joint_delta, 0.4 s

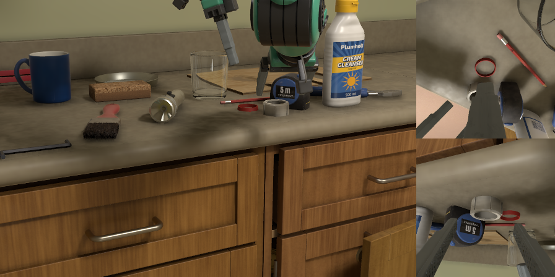R joints -22 6 86 20 -45 -27, 418 33 1108, 58 50 -65, -65 76 0, 76. L joints 5 32 75 -162 102 107, 445 168 1155, 10 -29 -95, 95 31 0, 0. Torso joints 593. Base. Camera -663 -575 1349, 78 57 -27, 59 -81 0

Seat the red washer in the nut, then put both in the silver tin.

R486554375514572481500 L500500500500500500501
